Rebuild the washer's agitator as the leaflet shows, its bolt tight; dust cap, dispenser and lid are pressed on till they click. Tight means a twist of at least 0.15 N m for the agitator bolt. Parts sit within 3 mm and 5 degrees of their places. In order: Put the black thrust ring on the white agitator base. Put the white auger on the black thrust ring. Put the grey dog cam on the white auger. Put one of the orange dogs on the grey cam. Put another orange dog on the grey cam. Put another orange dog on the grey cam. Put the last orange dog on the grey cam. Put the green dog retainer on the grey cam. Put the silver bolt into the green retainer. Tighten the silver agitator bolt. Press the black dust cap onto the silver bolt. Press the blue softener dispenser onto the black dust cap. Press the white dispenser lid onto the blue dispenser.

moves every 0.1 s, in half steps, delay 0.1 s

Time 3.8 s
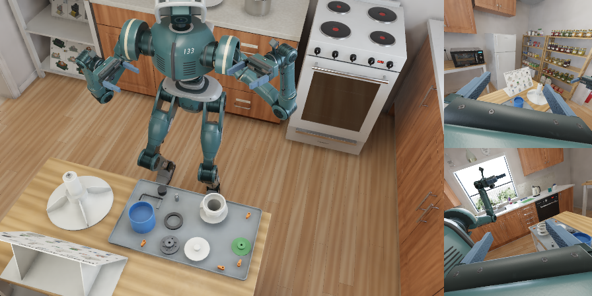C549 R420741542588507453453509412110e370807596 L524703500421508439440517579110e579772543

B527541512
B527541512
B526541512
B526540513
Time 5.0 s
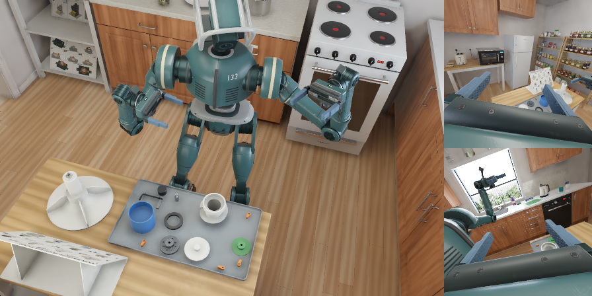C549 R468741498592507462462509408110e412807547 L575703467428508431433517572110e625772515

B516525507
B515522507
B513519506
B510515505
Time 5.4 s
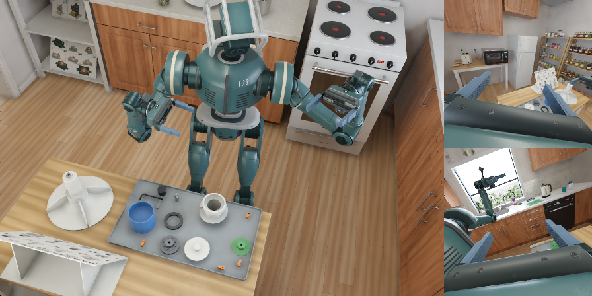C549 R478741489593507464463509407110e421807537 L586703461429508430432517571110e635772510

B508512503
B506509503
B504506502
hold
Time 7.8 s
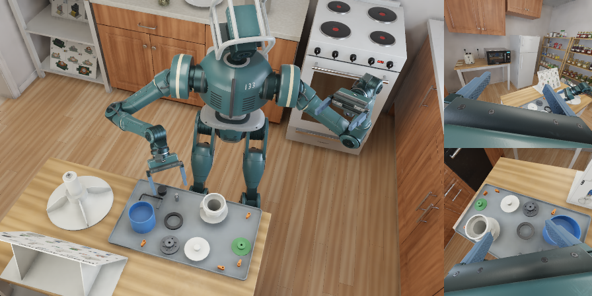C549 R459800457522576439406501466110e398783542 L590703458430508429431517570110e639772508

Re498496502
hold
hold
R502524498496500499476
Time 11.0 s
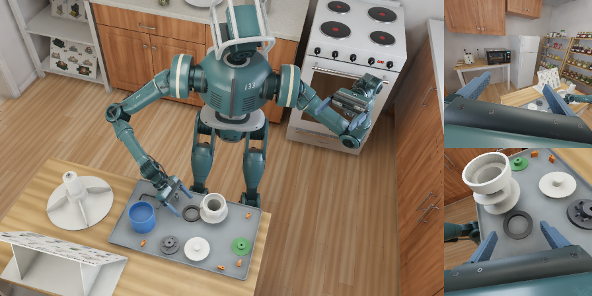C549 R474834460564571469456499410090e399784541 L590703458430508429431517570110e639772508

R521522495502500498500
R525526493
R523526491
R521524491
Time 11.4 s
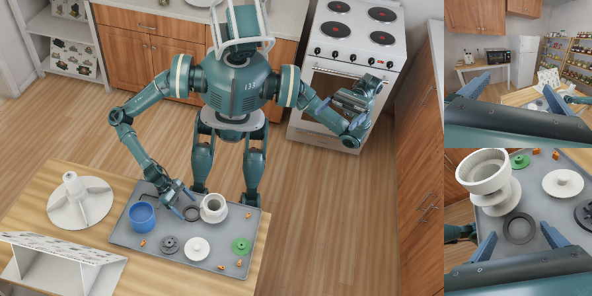C549 R478839459564570469456501410090e403788538 L591703458430508429431517570110e639772508

R521522491
hold
R504504499
hold
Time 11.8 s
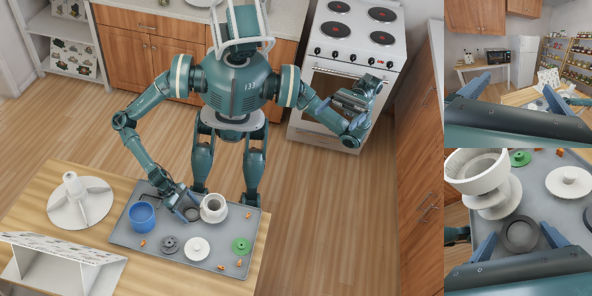C549 R481842458564570469456501410090e405791537 L590703458430508429431517570110e639772508

hold
R500500500500500500478
hold
hold
hold
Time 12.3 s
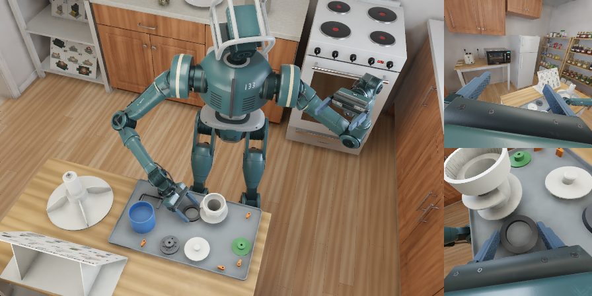C549 R481842458564570469456501410077e405791537 L591703458430508429431517570110e639772508

hold
hold
R496484499
R492454497
R469426492500514500500
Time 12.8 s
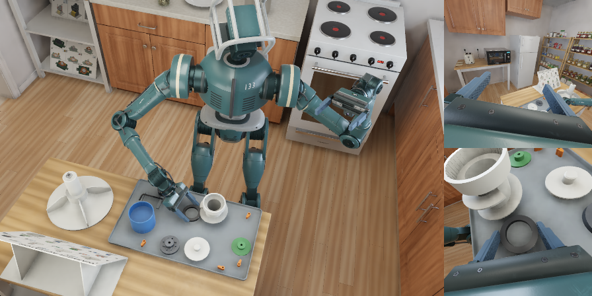C549 R480840458564570469456501410076e404789537 L590703458430508429431517570110e639772508

R435412487500540500500
R405408485500558500500
R389410485500562500500
R379418486500562500500
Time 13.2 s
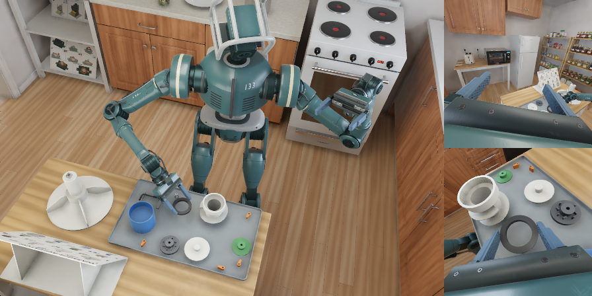C549 R465822455552571452431500427076e393776546 L590703458430508429431517570110e639772508

R374426491500560500500
R369432497500558500500
R367436501500556500500
R364440504502556500500
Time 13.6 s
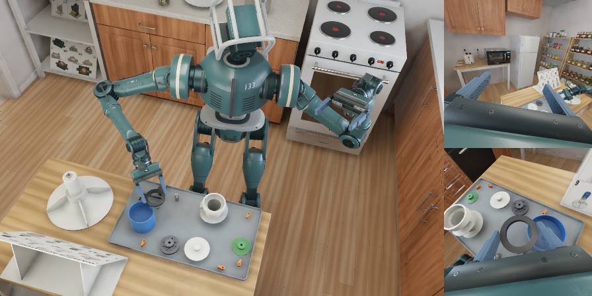C549 R439806454527570434407501462076e387756557 L590703458430508429431517570110e639772508

R362444508502556500500
R361448514500556500500
R360454522500558500500e509406536
R357460528500560502500e514426532
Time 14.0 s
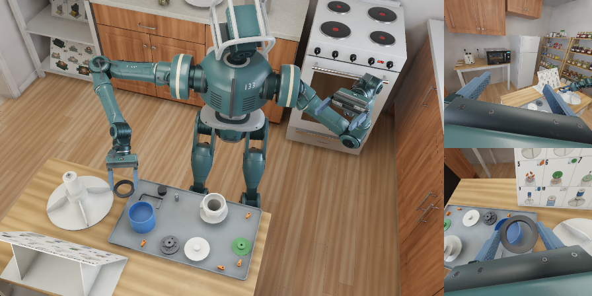C549 R410795457499571429400501502076e387732564 L591703458430508429431517570110e639772508

R357464531500564502500
R358476540502568502500
R361486546500572500500
R379500547500560500500
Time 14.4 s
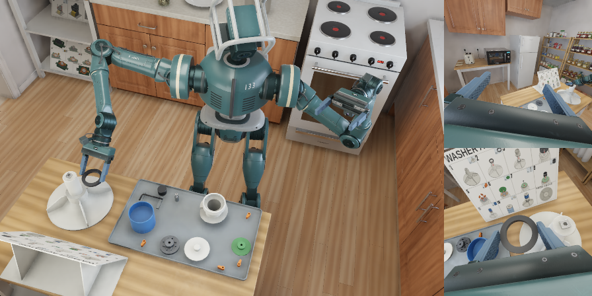C549 R380788464467571438412501547076e389724569 L591703458430508429431517570110e640772508

R406512538500536502500
R440516524502516502500
R474510511
R496504503
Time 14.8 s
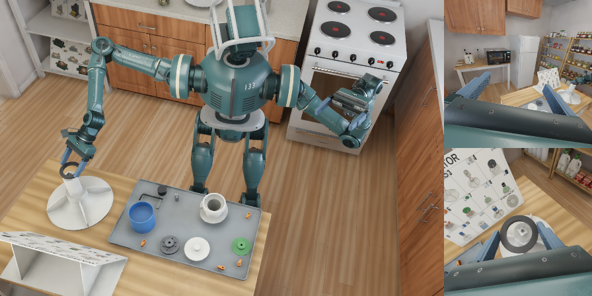C549 R363790471453571447426500567076e389724570 L590703458430508429431517570110e640772508

hold
hold
R497506496
R495512491498500500500
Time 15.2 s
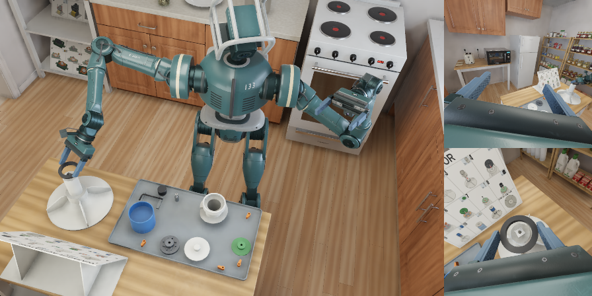C549 R362791471453571447426500567076e389724569 L591703458430508429431517570110e640772508

R493516491
R495516495
R498516498
R500516500
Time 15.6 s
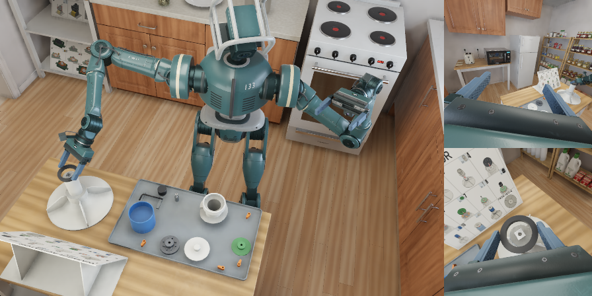C549 R361794469453570447426501567076e388727568 L590703458430508429431517570110e640772508

R500518500
R500520500
R500522500
R502526500
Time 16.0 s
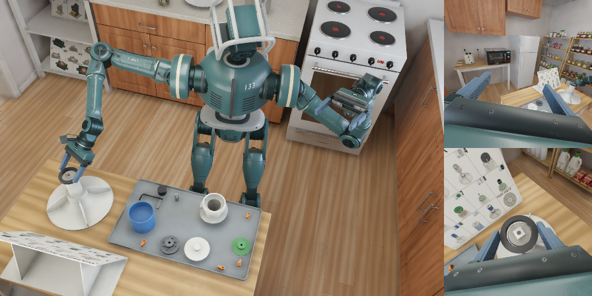C549 R361798469453570447426501567076e388729567 L590703458430508429431517570110e640772508

R502536500
R502544500
R502552500
R502554500500498498500
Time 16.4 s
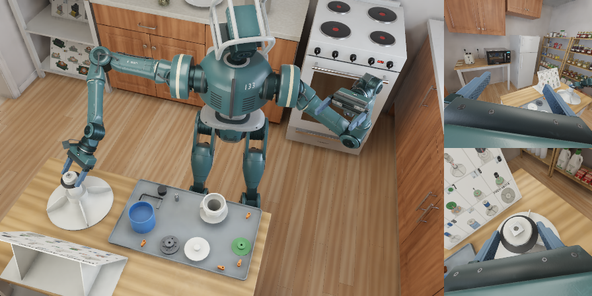C549 R361807469453570447426501567076e387734565 L590703458430508429431517570110e640772508

R502558500
R502560500
R502552500500500500500
R502538500
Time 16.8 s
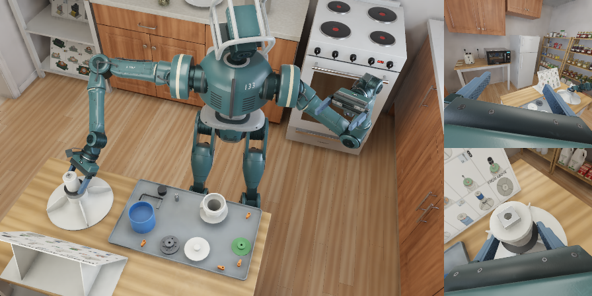C549 R361819469453570447425501567076e386741563 L590703458430508429431517570110e640772508

R502526502
R502520500
R502510500
hold
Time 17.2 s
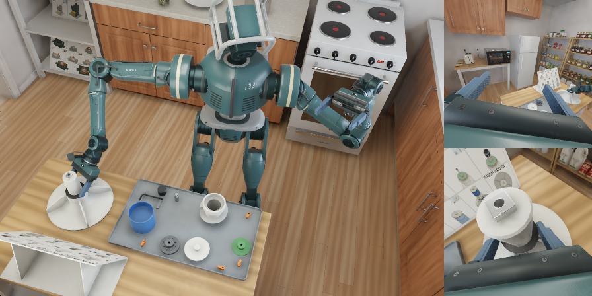C549 R361822469453570446425502567076e386743562 L591703458430508429431517570110e640772508

hold
R502508500502500500534
R502504500
hold
R499494506
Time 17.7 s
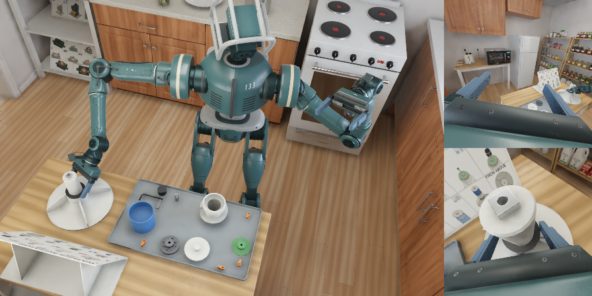C549 R362823469453570446425501567095e386744562 L591703458430508429431517570110e640772508

R514472518
R528452532
R545432544
R561424544
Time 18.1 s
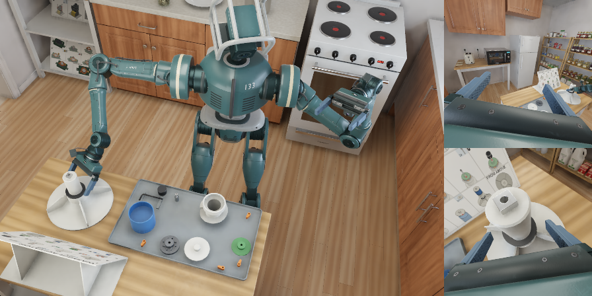C549 R366816474453570446425501567110e387732566 L591703458430508429431517570110e640772508

R584438507
R604460463500498498500
R615482441502486498500
R615490441502470498500
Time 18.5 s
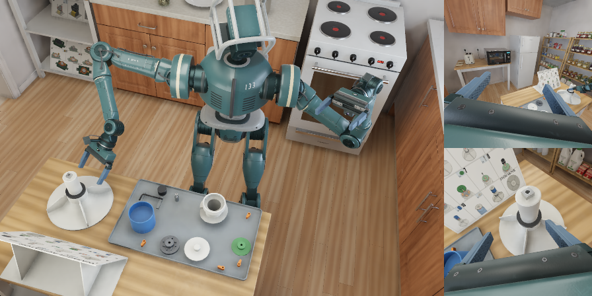C549 R384804473454571446424501565110e387734565 L591703458430508429431517570110e640772508

R614492446502446498500
R613494454503428496500
R616496461504418497500
R622498466504416499500
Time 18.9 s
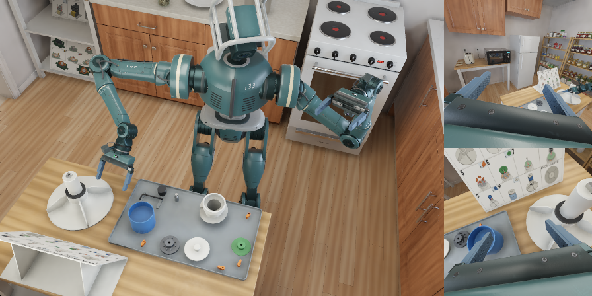C549 R408803463480573434405501530110e386741562 L591703458430508429431517570110e640772508

R625500470504414499500
R628502479504414499500
R629502487504416501500
R630502493502418502500
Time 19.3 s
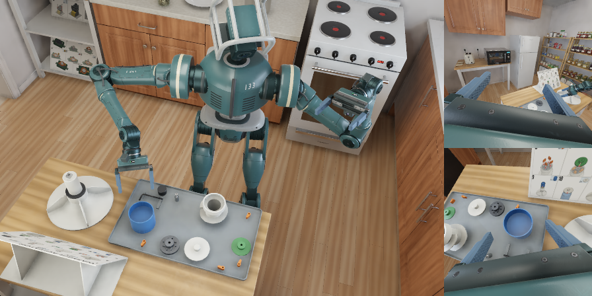C549 R435803457521575438405501469110e386755555 L590703458430508429431517570110e640772508

R631504499502424502500
R634506506502434502500
R634506510502458500500
R633508514
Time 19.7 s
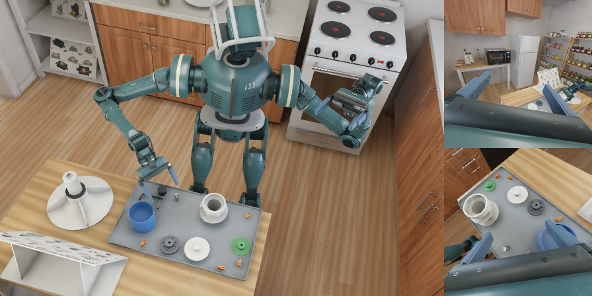C549 R462804458547577457432500426110e393772539 L590703458430508429431517570110e640772508

R629510519500498500500
R622510520
R600508519
R576508518
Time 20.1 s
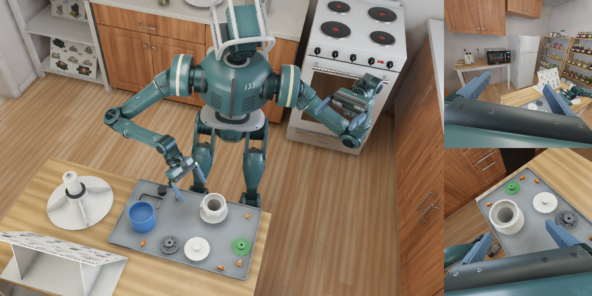C549 R489806461548577458434500425110e405785526 L591703458430508429431517570110e640772508

R541504511
R514502504
hold
hold
